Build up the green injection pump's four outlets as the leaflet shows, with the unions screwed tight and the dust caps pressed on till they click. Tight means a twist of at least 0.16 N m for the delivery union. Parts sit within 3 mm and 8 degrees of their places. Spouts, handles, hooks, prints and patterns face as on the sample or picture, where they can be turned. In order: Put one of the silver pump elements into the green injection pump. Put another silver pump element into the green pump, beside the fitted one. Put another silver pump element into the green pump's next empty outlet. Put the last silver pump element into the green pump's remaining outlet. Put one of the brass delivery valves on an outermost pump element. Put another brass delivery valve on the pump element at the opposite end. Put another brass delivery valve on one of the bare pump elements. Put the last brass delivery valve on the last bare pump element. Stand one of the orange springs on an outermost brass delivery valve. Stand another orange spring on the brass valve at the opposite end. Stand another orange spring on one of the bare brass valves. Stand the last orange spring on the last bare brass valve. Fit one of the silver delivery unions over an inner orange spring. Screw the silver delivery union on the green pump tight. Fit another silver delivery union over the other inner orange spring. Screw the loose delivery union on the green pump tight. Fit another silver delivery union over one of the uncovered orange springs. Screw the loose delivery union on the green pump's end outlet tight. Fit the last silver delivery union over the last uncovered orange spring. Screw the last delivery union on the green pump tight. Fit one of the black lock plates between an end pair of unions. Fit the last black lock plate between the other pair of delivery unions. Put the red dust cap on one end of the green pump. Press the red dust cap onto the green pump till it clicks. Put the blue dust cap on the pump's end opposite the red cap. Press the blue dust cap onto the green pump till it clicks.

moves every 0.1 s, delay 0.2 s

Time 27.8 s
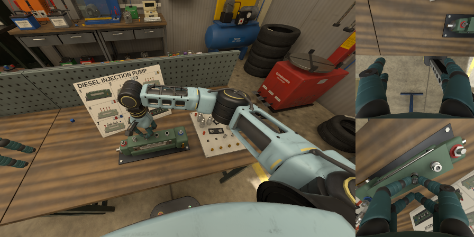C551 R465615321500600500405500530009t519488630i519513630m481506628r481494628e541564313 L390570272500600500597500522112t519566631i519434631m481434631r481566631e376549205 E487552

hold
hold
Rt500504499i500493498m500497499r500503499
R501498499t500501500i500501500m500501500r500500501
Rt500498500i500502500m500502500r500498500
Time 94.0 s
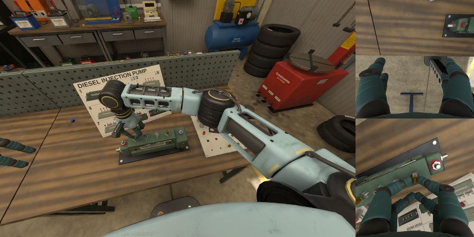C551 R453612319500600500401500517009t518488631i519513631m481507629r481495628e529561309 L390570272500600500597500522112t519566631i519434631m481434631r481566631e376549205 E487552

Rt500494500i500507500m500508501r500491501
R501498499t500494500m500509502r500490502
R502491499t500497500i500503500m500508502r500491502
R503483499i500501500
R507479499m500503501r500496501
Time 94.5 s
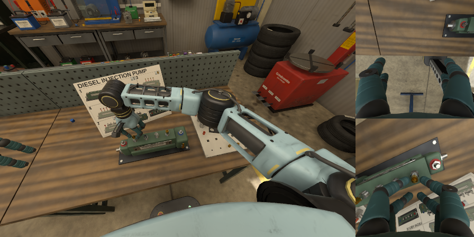C551 R453612319500600500401500517022t518481631i519519631m481515630r481486630e529561309 L390570272500600500597500522112t519566631i519434631m481434631r481566631e376549205 E487552

R514478499m500502500
R528480499500499500500
R541483500m500501500
R553487501500498500500
R562491501e556499513
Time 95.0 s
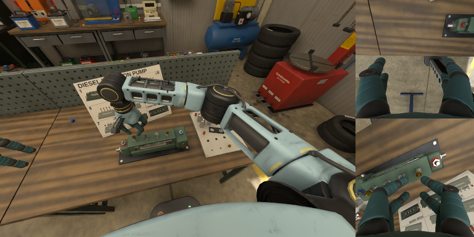C551 R458604319500600500401499516023t518481631i519519631m481519631r481481631e536558312 L390570272500600500597500522112t519566631i519434631m481434631r481566631e377549206 E487552

R567494500499498499500e561501509
R569496500499498499500
R571498500499498499500
R571499501500498499500
R572500501500498499500
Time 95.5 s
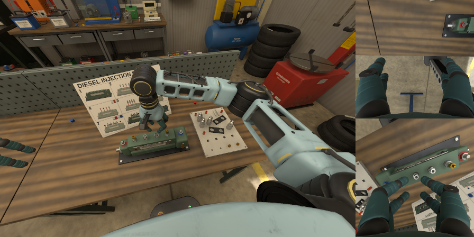C551 R483601320499600500401499514023t518481631i519519631m481519631r481481631e562559316 L390570272500600500597500522112t519566631i519434631m481434631r481566631e376549205 E487552

R572500500499497499500
R572500500
R572501500499498499500
R572500500500498499500
R572501500500498499500e559490459
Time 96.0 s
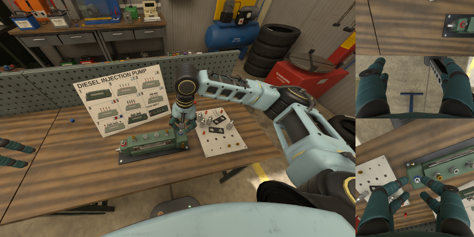C551 R512600321499600500401499510023t518481631i519519631m481519631r481481631e589560308 L390570272500600500597500522112t519566631i519434631m481434631r481566631e376549205 E487552

R571501501500498499500e555485455
R569504501499498499500
R566508501499498499500
R562513500499498499500
R557519500500498499500
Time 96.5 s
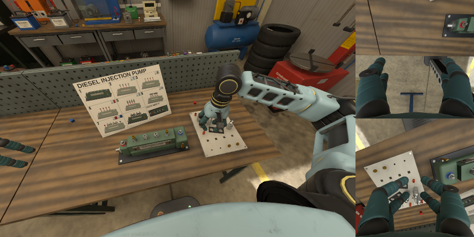C551 R540601322499600501400499507023t518481631i519519631m481519631r481481631e612555289 L390570272500600500597500522112t519566631i519434631m481434631r481566631e376549206 E487552

R550525500500498499500
R542530499
R534534499500499499500
R525537500
R518539500
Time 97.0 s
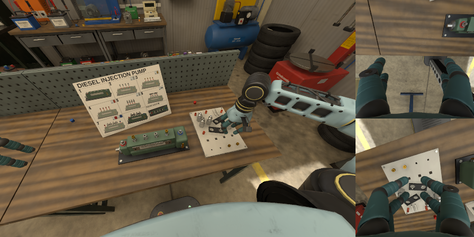C551 R562610323499600500400499505023t518481631i519519631m481519631r481481631e621551273 L390569272500600500597500522112t519566631i519434631m481434631r481566631e376549206 E487552

R512538499
R508536499
R504530499
R502523499
R500514499
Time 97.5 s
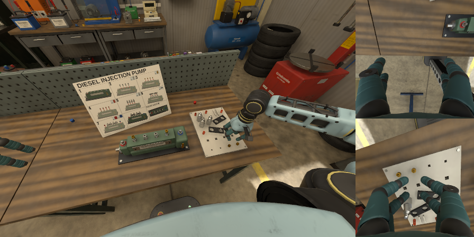C551 R568626323500600500400500505023t518481631i519519631m481519631r481481631e622553272 L390569272500600500597500522112t519566631i519434631m481434631r481566631e376549206 E487552

R500507499
hold
hold
hold
hold
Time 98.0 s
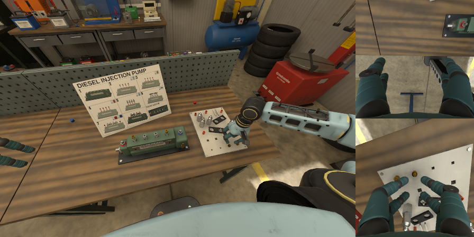C551 R568631323500600500400500505023t518481631i519519631m481519631r481481631e622554273 L390569272500600500597500522112t519566631i519434631m481434631r481566631e376549206 E487552

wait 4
R500500499
hold
hold
R500508498
R500516498
R500521498
R500520498t500504500i500496500m500496500r500505500
R500514499
R501509499t500504500i500496500m500496500
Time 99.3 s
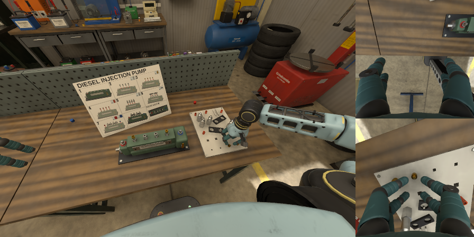C551 R568636322500600500400500504023t518481631i519519631m481519631r481481631e621555274 L390569272500600500597500522112t519566631i519434631m481434631r481566631e376549206 E487552

Rt500504500i500496500m500496500r500505500
Rt500504500i500496500m500496500r500504500
Rt500504500i500496500m500496500r500504500
Rt500501499i500498499m500498499r500502499
Rt500504498i500493497m500494497r500506497
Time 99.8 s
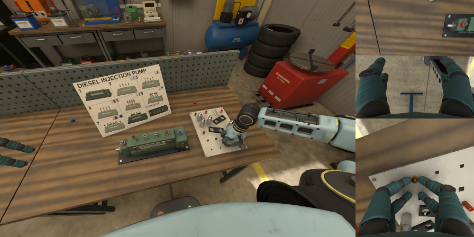C551 R568639323500600500400500505011t518487631i519514631m481513631r481487631e621556275 L390570272500600500597500522112t519566631i519434631m481434631r481566631e376549206 E487552

Rt500507497i500488495m500489495r500511495
Rt500508497i500487495m500489495r500511495
R500499499t500508497
R500491499r500507497
R499481499t500509497i500488495
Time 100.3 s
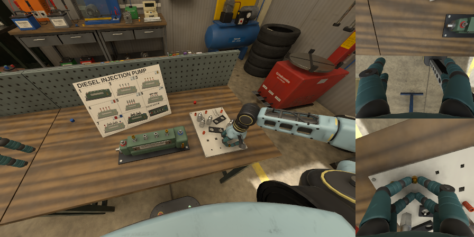C551 R568639322500600500400500504008t518488630i519512630m481507628r481494628e621556275 L390570272500600500597500522112t519566631i519434631m481434631r481566631e376549206 E487552

R494467499
R488458499
R477455499
R466457499
R454461499
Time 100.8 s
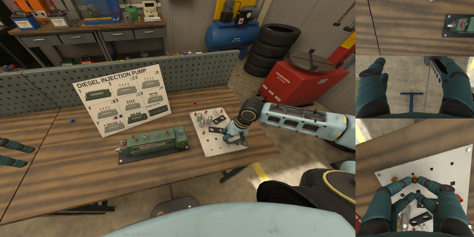C551 R566628322500600500400500505008t518488630i519512630m481507628r481494628e621554274 L390569272500600500597500522112t519566631i519434631m481434631r481566631e376549206 E487552

R446466499e479509539
R440472499
R437477499
R434482499
R432485499
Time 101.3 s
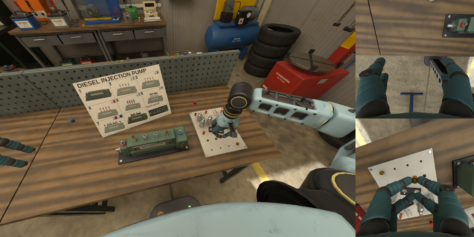C551 R545614322500600500400500505008t518488630i519512630m481507628r481494628e612558290 L390570272500600500597500522112t519566631i519434631m481434631r481566631e376549206 E487552

R431486499
R431486498
R431486498
R432487498
R432487499e435496524
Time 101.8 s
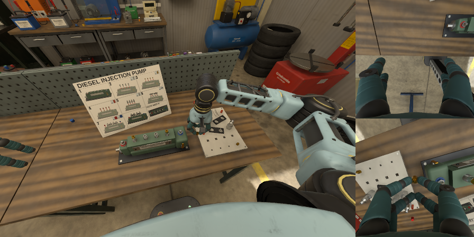C551 R517608322501600500400501505008t518488630i519512630m481507628r481494628e588563308 L390570272500600500597500522112t519566631i519434631m481434631r481566631e376549205 E487552

R433488499
R434488499
R436490499
R440492499
R445494499
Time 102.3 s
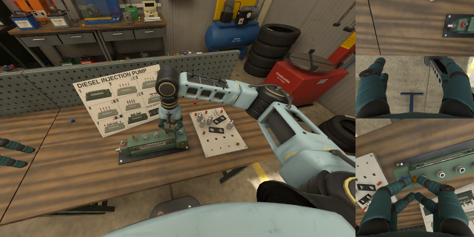C551 R489603322501600500400501505008t518488630i519512630m481507628r481494628e561561316 L390570272500600500597500522112t519566631i519434631m481434631r481566631e376549205 E487552

R452497499
R460500499
R472505500
R483510500
R492514501
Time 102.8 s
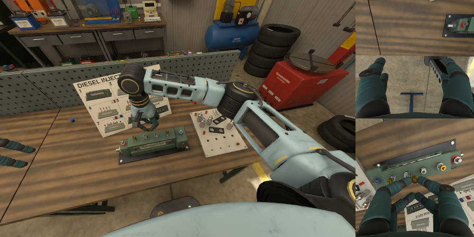C551 R467601322501600500400501505008t518488630i519512630m481507628r481494628e541558314 L390570272500600500597500522112t519566631i519434631m481434631r481566631e376549206 E487552

R498515500
R500511500
hold
hold
hold
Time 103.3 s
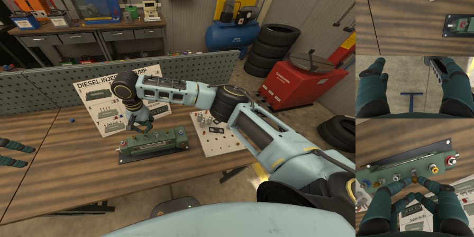C551 R464606322500600500400500505008t518488630i519512630m481507628r481494628e539561313 L390570272500600500597500522112t519566631i519434631m481434631r481566631e376549206 E487552

R502500499
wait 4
R502499499
hold
hold
hold
R502505499
R502510499
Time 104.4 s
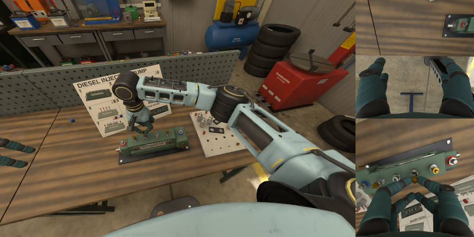C551 R464607322500600500400500505008t518488630i519512630m481507628r481494628e540561313 L390570272500600500597500522112t519566631i519434631m481434631r481566631e376549206 E487552

R502512499
R502510499
R502509499
R502507499
R501505499
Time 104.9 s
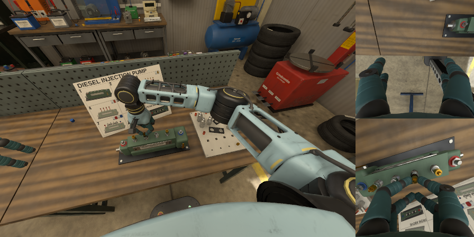C551 R464611322500600500400500505008t518488630i519512630m481507628r481494628e540563313 L390570272500600500597500522112t519566631i519434631m481434631r481566631e376549206 E487552

R501502499
hold
hold
Rt500504499i500494498m500497499r500503499
R501499499t501500500i500500499m500501500r500501500
Rt500498500i500502500m500502500r500498500
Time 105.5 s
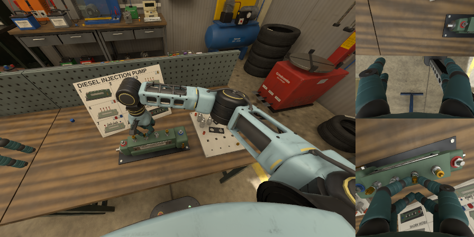C551 R464612322500600500400500505008t518488630i519512630m481507628r481494628e540563313 L390570272500600500597500522112t519566631i519434631m481434631r481566631e376549206 E487552

Rt500496500i500504500m500504500r500496500
R502499499t500494500i500505500m500507501r500491501
R502497499i500505501m500508502r500490502e500495501
R502491499m500508502r500491502
R502484499
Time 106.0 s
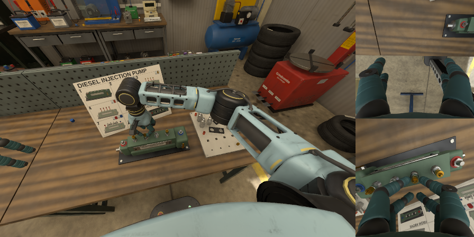C551 R464612322500600500400500505020t518482631i519518630m481513629r481487629e540563313 L390570272500600500597500522112t519566631i519434631m481434631r481566631e376549206 E487552

R506480499500499500500m500504501r500496501
R513480499
R525484500500499500500
R538488501500499500500t500499500
R551493501500498500500
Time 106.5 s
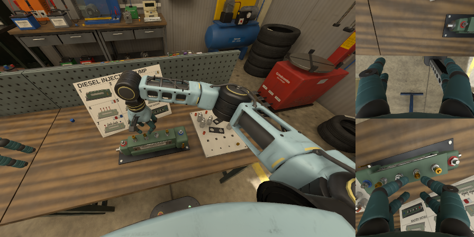C551 R468605322500600500400500504022t519481631i519519631m481519631r481481631e544560314 L390570272500600500597500522112t519566631i519434631m481434631r481566631e376549206 E487552

R559497501
R565501500500498499500
R567504500500498499500
R569506500499498499500e564502489
R570508501499498499500e565500484
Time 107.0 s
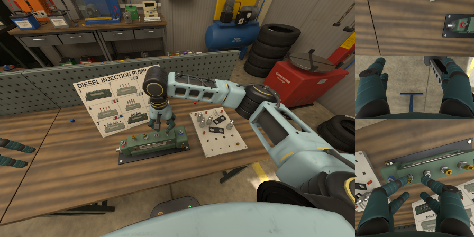C551 R490604322499600501400499501023t519480631i519519631m481519631r481481631e566562315 L390570272500600500597500522112t519566631i519434631m481434631r481566631e376549205 E487552

R570508501499498499500e566499478
R570509500499498499500e563497473
R570509500500498499500
R570509501500498499500
R570509501500497499500
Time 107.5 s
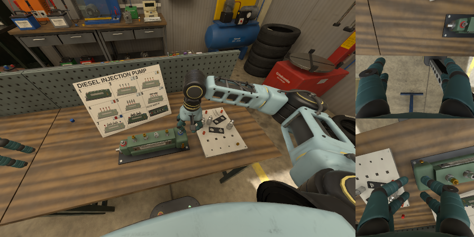C551 R518607323499600500400499498023t519480631i519519631m481519631r481481631e593561306 L390570272500600500597500522112t519566631i519434631m481434631r481566631e376549205 E487552

R570508501
R569509500499498500500
R568509500499498500500
R565511500500498499500
R563512500500498499500
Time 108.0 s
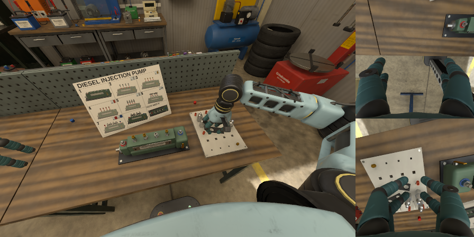C551 R547611324499600500400499495023t519480631i519519631m481519631r481481631e614557287 L390570272500600500597500522112t519566631i519434631m481434631r481566631e376549206 E487552

R558515500500498499500
R554518500
R547522500500499499500
R541525500
R531529500501499499500
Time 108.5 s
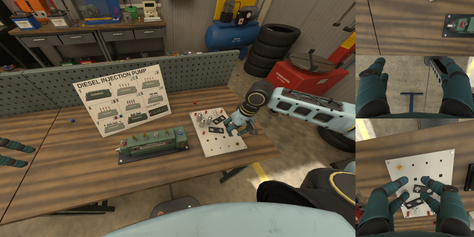C551 R570618325499600500400499492023t519480631i519519631m481519631r481481631e623550270 L390570272500600500597500522112t519566631i519434631m481434631r481566631e376549206 E487552

R522531500
R513528500
R506523499
R502514499500500500500
hold
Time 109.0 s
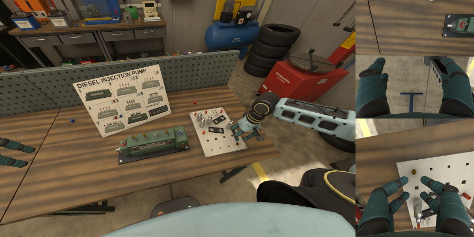C551 R579630325500600500400500491023t519480631i519519631m481519631r481481631e623550268 L390570272500600500597500522112t519566631i519434631m481434631r481566631e376549206 E487552

hold
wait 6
R499499499
hold
hold
hold
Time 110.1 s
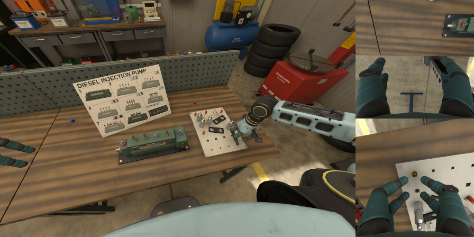C551 R579631325500600500400500491023t519480631i519519631m481519631r481481631e623551268 L390570272500600500597500522112t519566631i519434631m481434631r481566631e376549206 E487552

R500508499
R500517499
R500521499
R501520499t500505500i500495500m500496500r500504500
R501514499t500510500
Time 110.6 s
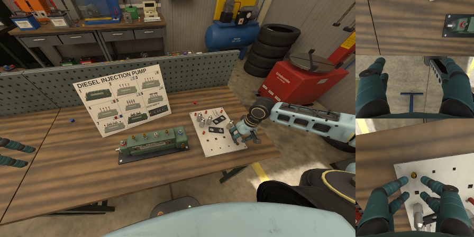C551 R579636325500600500400500491023t519480631i519519631m481519631r481481631e623552270 L390570272500600500597500522112t519566631i519434631m481434631r481566631e376549206 E487552

R500509498t500507500i500495500m500496500r500505500
Rt500504500i500495500m500496500r500505500
Rt500499500i500495500m500496500r500504500
Ri500498500m500496500r500504500
Rt500502499i500497499m500499499r500502499
